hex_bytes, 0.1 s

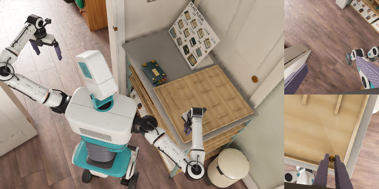R 339 1430 609, 0 100 1, 53 0 -85, 15. L -498 1163 969, 0 100 0, 97 0 -26, 128. Base. Camera 1476, 4 85 52, 100 -4 0

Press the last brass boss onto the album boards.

8126FE79D7FB7FE810FFF800800800800800800000800800800
